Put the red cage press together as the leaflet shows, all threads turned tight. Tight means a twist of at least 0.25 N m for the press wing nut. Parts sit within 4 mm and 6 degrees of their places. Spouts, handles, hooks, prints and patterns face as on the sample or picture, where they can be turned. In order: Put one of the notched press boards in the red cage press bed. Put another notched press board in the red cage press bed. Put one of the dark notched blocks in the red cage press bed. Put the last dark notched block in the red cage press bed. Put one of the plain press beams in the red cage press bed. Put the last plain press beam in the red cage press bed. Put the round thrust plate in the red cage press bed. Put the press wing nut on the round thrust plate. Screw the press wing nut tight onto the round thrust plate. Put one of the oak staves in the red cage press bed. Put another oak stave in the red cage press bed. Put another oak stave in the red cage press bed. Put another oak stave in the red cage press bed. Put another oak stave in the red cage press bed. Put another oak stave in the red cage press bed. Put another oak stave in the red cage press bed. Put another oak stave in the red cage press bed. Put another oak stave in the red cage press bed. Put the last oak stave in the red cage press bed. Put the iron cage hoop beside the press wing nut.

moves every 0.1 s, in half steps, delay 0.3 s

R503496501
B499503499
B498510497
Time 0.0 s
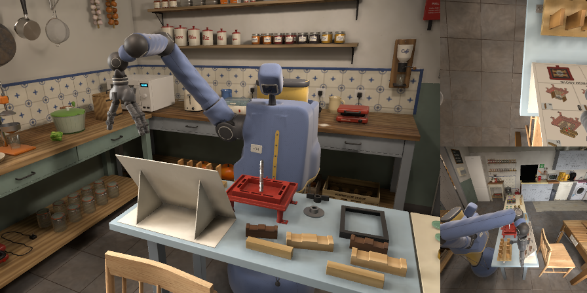C519 R399589575500600500590500457152t500408677i515590678m485590678e427509683

B496521494
B493532491
B491542489
B489550486
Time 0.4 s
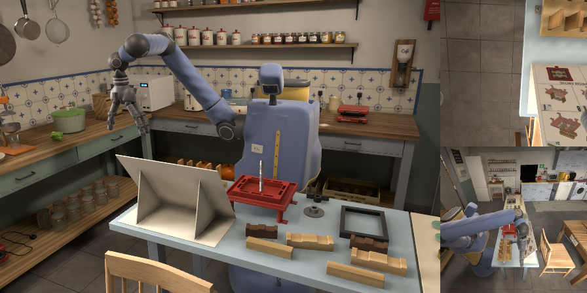C519 R401590575500600500590500457152t500408677i515590678m485590678e429509683

B488557484
B487562482
B486566481
B486568481
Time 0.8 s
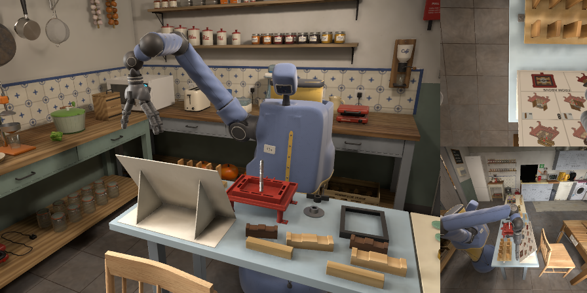C519 R416589577500600500588500453152t500408677i515590678m485590678e446509684

B486568482
B486567482
B486563482
B487558484
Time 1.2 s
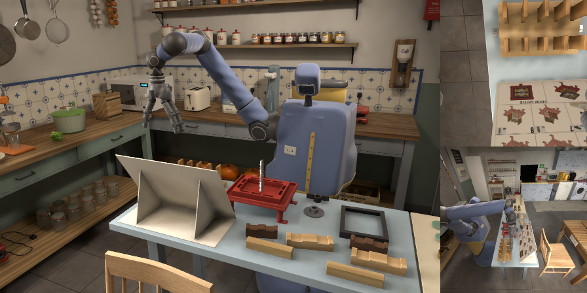C519 R438589578500600500586500449152t500408677i515590678m485590678e473509684

B489551486
B491542488
B493532491
R501500502 B495522494
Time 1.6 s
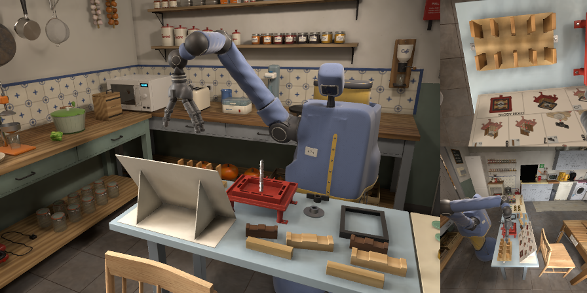C519 R459589579500600500583500445152t500408677i515590678m485590678e499509682

B498511497
hold
hold
hold
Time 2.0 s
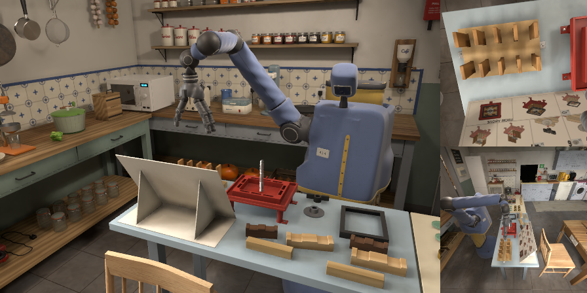C519 R469589579500600500582500443152t500408677i515590678m485590678e513510681

hold
hold
hold
hold
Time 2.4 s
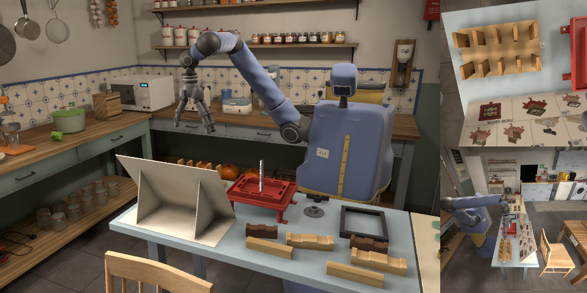C519 R468590579500600500582500443152t500408677i515590678m485590678e514510681

hold
R504494500
R504486500e496494497
R504478500e495484498
